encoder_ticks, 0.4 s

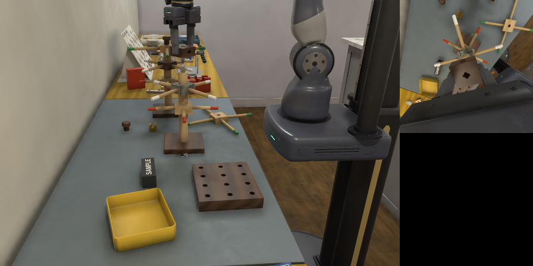R joints 11 15 90 0 75 -146, 435 -69 1125, 0 0 -100, -71 -71 0, 53. Torso joints 550. Base. Camera 462 1009 1323, -7 -91 -40, -100 7 1
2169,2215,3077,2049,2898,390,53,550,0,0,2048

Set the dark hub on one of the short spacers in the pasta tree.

2168,2230,3104,2049,2857,391,43,550,0,0,2048
